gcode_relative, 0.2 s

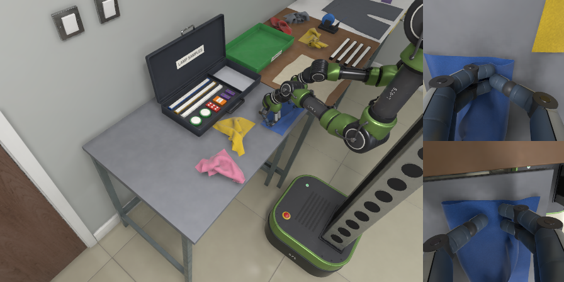R 416 -103 818, -6 0 -100, -100 -1 6, 13, tips 0 -16 144, 12 14 146, -12 15 146. L 442 96 818, -5 0 -100, 100 2 -5, 0, tips 0 4 139, 12 -7 143, -12 -8 143. Base. Camera 115 1000 1761, 37 -52 -77, -77 -63 5

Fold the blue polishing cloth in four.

T1 G91 G1 X0.1 Y-0.4 Z-0.9 A0.0 B0.0 C0.0 S14.0
T1 M100 (thumb) 0.0 -4.9 3.3
T1 M100 (index) 0.0 3.3 1.5
T1 M100 (middle) 0.0 2.4 1.5
T2 G91 G1 X0.0 Y-0.5 Z-1.9
T2 M100 (thumb) 0.0 3.9 3.4
T2 M100 (index) 0.0 -2.3 2.2
T2 M100 (middle) 0.0 -3.2 2.2
